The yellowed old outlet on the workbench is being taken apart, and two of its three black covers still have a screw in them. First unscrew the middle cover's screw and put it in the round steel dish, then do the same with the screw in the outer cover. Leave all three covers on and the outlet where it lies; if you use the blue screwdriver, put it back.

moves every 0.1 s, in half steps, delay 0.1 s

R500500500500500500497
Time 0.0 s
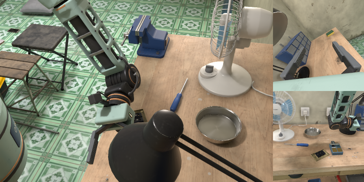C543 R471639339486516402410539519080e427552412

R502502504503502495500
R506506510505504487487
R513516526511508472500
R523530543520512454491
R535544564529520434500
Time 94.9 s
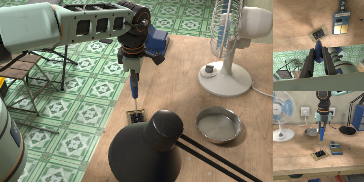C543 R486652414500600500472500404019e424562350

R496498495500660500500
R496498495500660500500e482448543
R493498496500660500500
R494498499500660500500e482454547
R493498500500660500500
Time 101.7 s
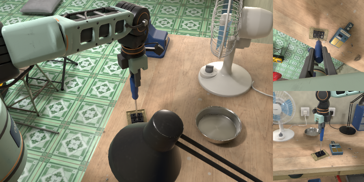C543 R486653415500600500543500410019e426568347

R499490497500510500500
R499488497500550500500e494482503
R499490497500596500500e490468513
R499496497500634500500e488458521
R499498495500652500500
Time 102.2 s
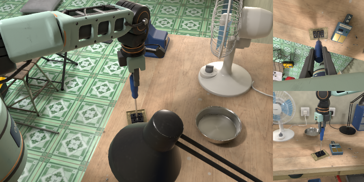C543 R487651414500600500514500401019e425566348

R497498494500658500500
R497498494500660500500e482448536
R496498495500660500500
R495498497498660499500e484452539
R494498499498660499500
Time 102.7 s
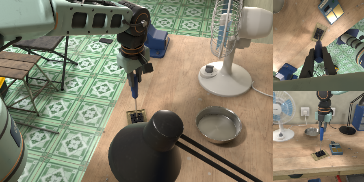C543 R486652413500600500419500441019e422556354

R493498500500660500500
R493498500500660500500
R493498500500660500500e482456552
R495498501500660500500
R494498503500660500500
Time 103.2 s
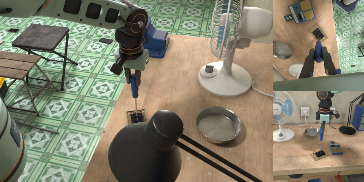C543 R485651413500600500416500554019e418544366

R495498504500660500500e486466557
R497498505500660500500
R499498506500660500500
R501498505498660499500e489476559
R501498505498658499500
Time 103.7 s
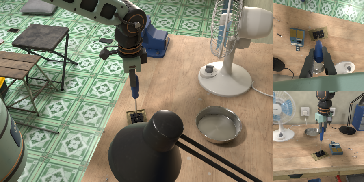C543 R484652414500600500499500600019e415539375

R501498505498660499500
R502498504500660500500
R504498505500660500500e491486555
R505498503500660500500
R506498501500660500500
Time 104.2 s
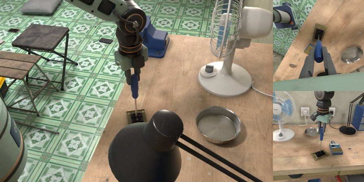C543 R485651415500600500588500547019e414536387

R505498499498660499500e494494550
R505498499498652499500
R504500498498610499500
R503502499
R500508500500524500500
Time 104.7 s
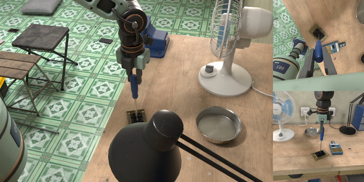C543 R486652415500600500588500453019e413535397

R500512500
R500512500
hold
hold
R498502499501500498500
R498498499
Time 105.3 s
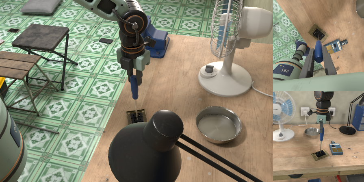C543 R486652415500600500585500448019e413535398

R500498500
hold
R502500501
R502502501
R500504500
R498508499
hold
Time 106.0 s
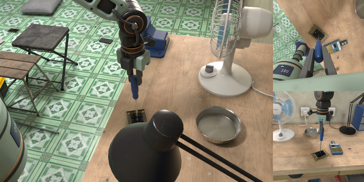C543 R486652415500600500585500448019e413535398

hold
hold
R500502500
R500496500
R498496499
hold
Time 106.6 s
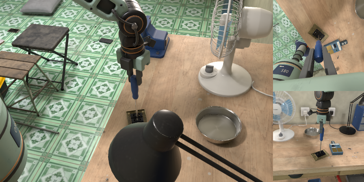C543 R486652415500600500585500448019e413535398

R497498498
hold
R499502497
R499502497
R498506499
R500508500
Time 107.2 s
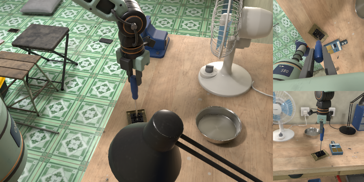C543 R486652415500600500585500448019e413535398

hold
hold
hold
R500510500
R499514502500492500500
R499514502500450500500
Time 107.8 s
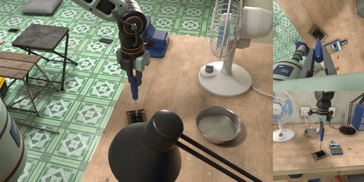C543 R486653415500600500585500448019e413535398

R496514502500402500500
R495514501500362500500e511510449
R494514499502344501500
R494514499502336501500
R493514496502334501500
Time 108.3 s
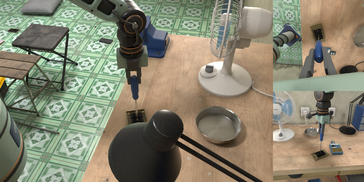C543 R485653415500600499599500517019e414535392

R493514496502334501500e514520436
R494514494500334500500e515522435
R497514494501334503500e517528431
R498514492501334503500e518530432
R500516493499334502500e517534434
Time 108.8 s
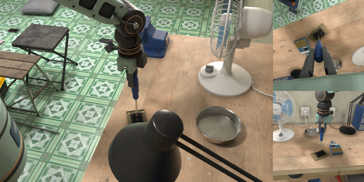C543 R484653414501600500528500596019e415538380

R500516493499334502500e517536434
R501516494500334500500
R504516493499334502500
R504516493499334502500e520548438
R506516494499334502500e520552438
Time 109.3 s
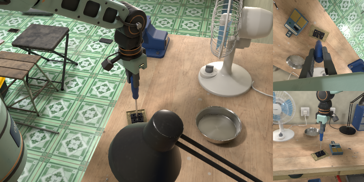C543 R485652413500600500425500567019e418544368

R505516496500334500500e522556439
R506516497500334500500e521558443
R505516499500334500500e521558447
R506516501500334500500e522560450
R506516501500334500500e521562455
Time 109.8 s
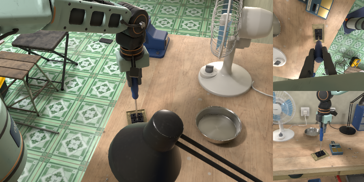C543 R486652413500600500408500462019e421553357

R505516503500334500500e520562456
R502516504500334500500e520562461
R502516504500334500500e518560464
R501516505502334501500e516560468
R500516504501342503500e516558472
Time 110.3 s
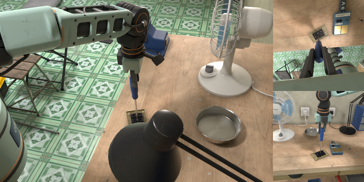C543 R486652414500600500505500400019e425565348

R501516503500382500500
hold
hold
hold
R500516500500496500500
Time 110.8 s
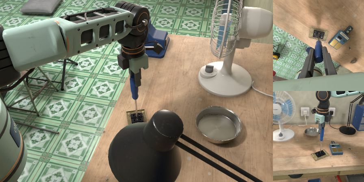C543 R486652415500600500553500415019e426570346

hold
hold
hold
R501516498500516500500
R501514498500528500500
R501508498500528500500
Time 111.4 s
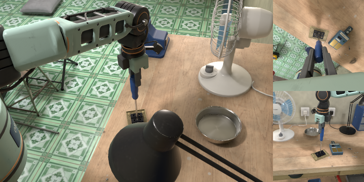C543 R486652415500600500553500415019e426570346

R501500498
R499494497
R499490497500512500500
R499488497500550500500e494484503
R499492497500596500500e490470513
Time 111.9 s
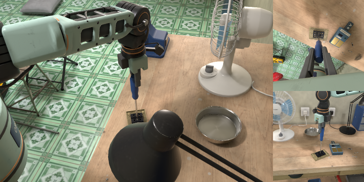C543 R487652414500600500542500409019e425568347

R499496495500634500500e486460520
R499498495501652498500
R497498494500658500500e483448529
R497498494500660500500
R496498495500660500500e484450537
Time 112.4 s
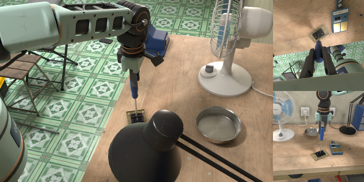C543 R486651414500600500463500407019e423560351

R495498497500660500500
R492498498500660500500
R494498499500660500500e484450548
R494498499500660500500
R495498501500660500500e484456551
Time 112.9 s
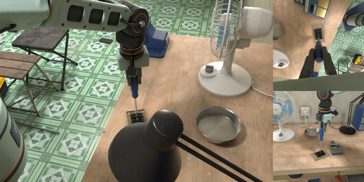C543 R485651413500600500400500491019e419550359

R495498501500660500500
R495498504500660500500e486462557
R495498504500660500500
R497498505500660500500e487470559
R497498505500660500500
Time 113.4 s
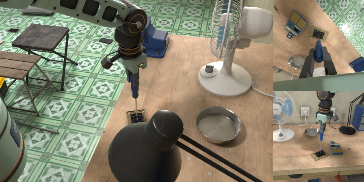C543 R484651413500600500446500584019e416542370

R499498506500660500500e489476559
R501498505500660500500
R503496506500660500500
R504498505500660500500e493486556
R504496505500660500500
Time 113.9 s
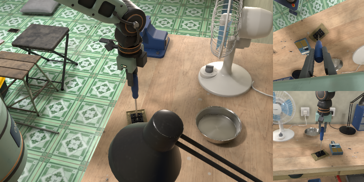C543 R484651415500600500551500586019e414537382

R503498502500660500500
R504498500500660500500e495492553
R504498500498660499500
R505498499500652500500
R505500499500612500500
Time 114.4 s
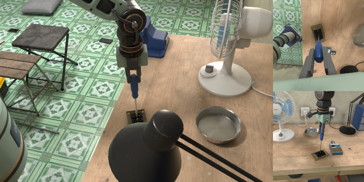C543 R485651415500600500599500484019e412534395

R503502499500564500500
R501508498
R498514499
hold
hold
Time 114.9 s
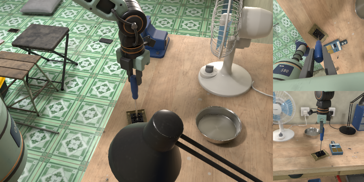C543 R486652415500600500585500448019e413535398

hold
R500506500
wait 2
R500510500500500500500
R500514500500492500500
R497516501500450500500e510508478
R497516501500402500500e511510460
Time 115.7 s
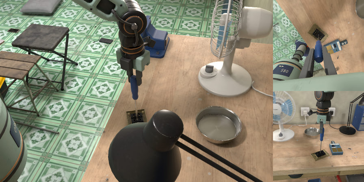C543 R486652415500600500586500449019e413535398

R496516500500362500500e512510447
R494516499502342501500e512512442
R492516498502334501500e512514440
R493516496500332500500e513516438
R494516494500332500500e514520436
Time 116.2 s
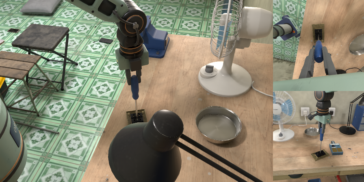C543 R485652415500600500592500538019e414536389

R494516494502334501500e515524435
R497516494501334503500e515526435
R498516492501334503500e516530436
R500516493499332502500e517534434
R500516493500332500500
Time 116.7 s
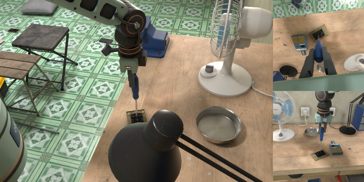C543 R484652414500600500506500600019e416539378

R502516492500332500500
R504516493502334501500e519546435
R506516494499334502500e522550434
R505516496499334502500e521554436
R505516496500334500500e522556439
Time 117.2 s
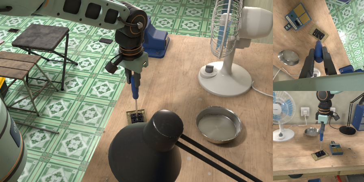C543 R485652413500600500413500549019e418546365

R505516499502332501500
R505516499502332501500
R506516501502332501500e522562450
R505516503500334500500e520562454
R505516503500334500500e520564456
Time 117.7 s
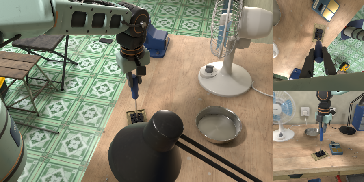C543 R486652413500600500426500433019e423557354

R502516504502334501500e518564460
R502516504502334501500e519564463
R501516503502334501500e517562466
R500516504500340500500e517558471
R499516502500382500500
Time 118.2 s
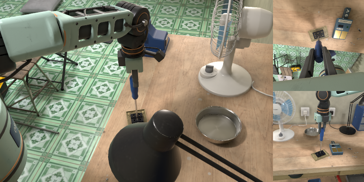C543 R486652414500600500516500401019e425566348

hold
R500516500502472501500
hold
hold
hold
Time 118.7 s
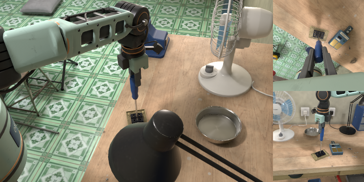C543 R486652415500600500553500415019e426570346

hold
R501516498500514500500
R501516498500526500500
R501508498500526500500
R501500498
R501494498
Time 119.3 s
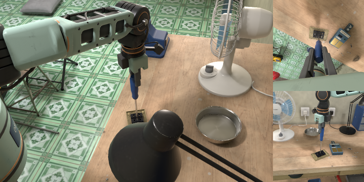C543 R486652415500600499545500411019e426569347

R499490497501510498500
R499488497501550498500
R499490495501596498500e489468512
R499496495500636500500e488460521
R499498495500652500500
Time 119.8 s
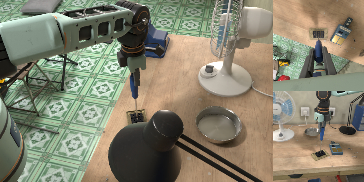C543 R486651414500600500524500403019e425566347

R497498494500658500500
R497498494500660500500e483448534
R496498495500660500500
R496498495500660500500e483452538
R495498497500660500500
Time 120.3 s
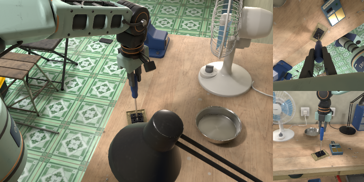C543 R486651413500600500427500432019e422556353

R493498500500660500500
R493498500500660500500e483452550
R493498500500660500500
R493498500500660500500e484460551
R494498503500660500500
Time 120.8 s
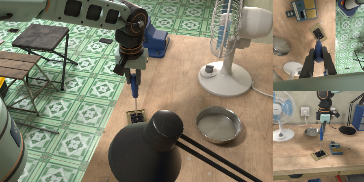C543 R485651413500600500406500534019e418547363

R497498505500660500500
R497498505500660500500e488468560
R499498506498660499500
R500498504500660500500
R501498505500660500500e490478557
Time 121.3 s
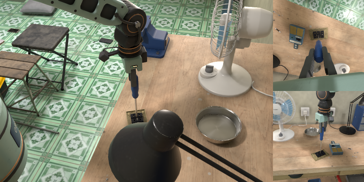C543 R484651414500600500487500599019e415540374

R503496506500660500500
R504498505500660500500
R504498505500660500500e493486556
R503498502498660499500
R504498500498660499500
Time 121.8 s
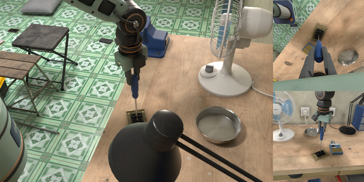C543 R485651415500600500582500557019e414536386

R505498499500660500500e494494550
R504498500500652500500
R504500498500612500500
R503502499
R500508500498526499500
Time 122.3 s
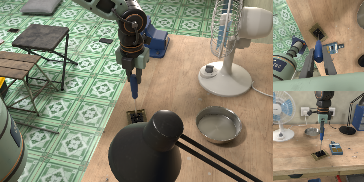C543 R486651415500600500591500458019e412534396

R500512500
R500512500500502500500
R500508500
hold
hold
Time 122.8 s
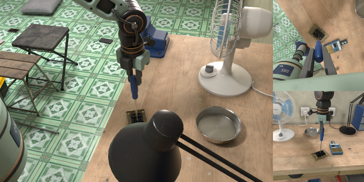C543 R486652415500600500585500447019e413535397

R498502499
R500498500
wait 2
R502500501
hold
R500504500
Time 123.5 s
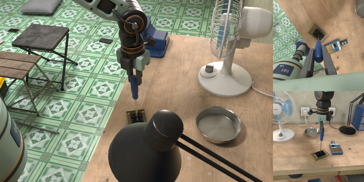C543 R486652415500600500585500448019e413535397

R498506499
R498506499
hold
hold
R498510499
R497514501500492500500
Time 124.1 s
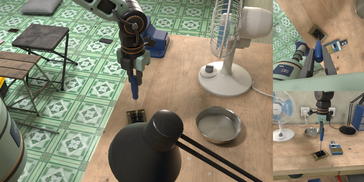C543 R486652415500600500585500448019e413535397

R497516501500450500500e509506480
R495516501500402500500e510508462
R493516500500362500500e512510447
R492516498502342501500e511514441
R493516496502336501500e512516440
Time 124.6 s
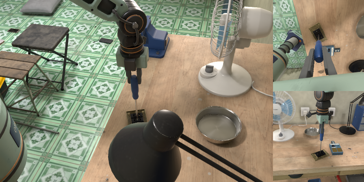C543 R486652415501600500600499495019e414535393

R493516496501334503500e513518438
R494516494500334500500e515520437
R494516494500334500500e514522436
R495516493500334500500e515526435
R498516492499334502500e516532436
